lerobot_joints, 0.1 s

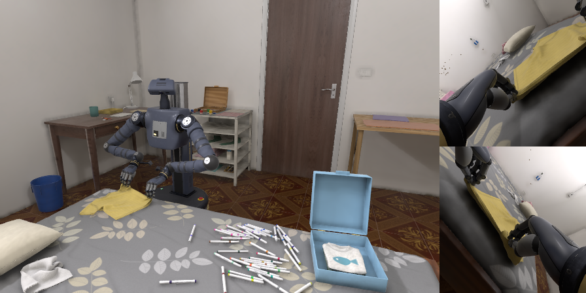R joints 26 47 -88 134 -33 -73 69, 361 -87 59, 43 -1 -90, 82 42 39, 0, tips 16 48 121, 22 57 125, 4 55 124, -12 51 122, -28 53 109. L joints 40 50 -101 130 -31 -79 94, 392 131 45, 42 0 -91, -90 17 -41, 0, tips 14 -49 121, 20 -56 125, 4 -56 124, -12 -52 122, -28 -54 109. Torso joints 374. Base. Camera 1508 1233 791, -84 -46 -28, -48 88 0
{"right_j1.pos": 25.7, "right_j2.pos": 46.7, "right_j3.pos": -87.9, "right_j4.pos": 134.4, "right_j5.pos": -32.6, "right_j6.pos": -73.2, "right_j7.pos": 69.3, "right_grip.pos": 0, "right_thumb_x.pos": 15.5, "right_thumb_y.pos": 48.2, "right_thumb_z.pos": 120.8, "right_index_x.pos": 21.8, "right_index_y.pos": 56.8, "right_index_z.pos": 125.3, "right_middle_x.pos": 4.2, "right_middle_y.pos": 54.6, "right_middle_z.pos": 123.9, "right_ring_x.pos": -12.2, "right_ring_y.pos": 51.0, "right_ring_z.pos": 121.6, "right_little_x.pos": -27.8, "right_little_y.pos": 52.6, "right_little_z.pos": 109.2, "left_j1.pos": 39.8, "left_j2.pos": 49.8, "left_j3.pos": -101.0, "left_j4.pos": 130.4, "left_j5.pos": -31.0, "left_j6.pos": -79.1, "left_j7.pos": 93.7, "left_grip.pos": 0, "left_thumb_x.pos": 14.0, "left_thumb_y.pos": -49.4, "left_thumb_z.pos": 120.5, "left_index_x.pos": 20.4, "left_index_y.pos": -55.8, "left_index_z.pos": 124.7, "left_middle_x.pos": 3.6, "left_middle_y.pos": -55.6, "left_middle_z.pos": 124.1, "left_ring_x.pos": -12.4, "left_ring_y.pos": -52.2, "left_ring_z.pos": 121.7, "left_little_x.pos": -27.6, "left_little_y.pos": -54.1, "left_little_z.pos": 109.3, "t1.pos": 374.0, "forward.pos": 0.0, "left.pos": 0.0, "turn_left.pos": 0.0}

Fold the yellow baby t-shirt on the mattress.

{"right_j1.pos": 28.2, "right_j2.pos": 46.9, "right_j3.pos": -86.0, "right_j4.pos": 135.6, "right_j5.pos": -25.9, "right_j6.pos": -73.4, "right_j7.pos": 67.6, "right_grip.pos": 0, "right_thumb_x.pos": 20.8, "right_thumb_y.pos": 80.4, "right_thumb_z.pos": 99.2, "right_index_x.pos": 19.3, "right_index_y.pos": 32.8, "right_index_z.pos": 113.7, "right_middle_x.pos": 4.5, "right_middle_y.pos": 45.4, "right_middle_z.pos": 119.5, "right_ring_x.pos": -12.2, "right_ring_y.pos": 50.9, "right_ring_z.pos": 121.6, "right_little_x.pos": -27.7, "right_little_y.pos": 52.6, "right_little_z.pos": 109.3, "left_j1.pos": 43.1, "left_j2.pos": 50.1, "left_j3.pos": -99.5, "left_j4.pos": 131.6, "left_j5.pos": -22.1, "left_j6.pos": -78.1, "left_j7.pos": 91.2, "left_grip.pos": 0, "left_thumb_x.pos": 20.7, "left_thumb_y.pos": -80.4, "left_thumb_z.pos": 99.6, "left_index_x.pos": 19.4, "left_index_y.pos": -34.2, "left_index_z.pos": 114.3, "left_middle_x.pos": 4.6, "left_middle_y.pos": -45.4, "left_middle_z.pos": 119.5, "left_ring_x.pos": -12.4, "left_ring_y.pos": -52.2, "left_ring_z.pos": 121.7, "left_little_x.pos": -27.6, "left_little_y.pos": -54.1, "left_little_z.pos": 109.3, "t1.pos": 372.8, "forward.pos": 0.0, "left.pos": 0.0, "turn_left.pos": 0.0}
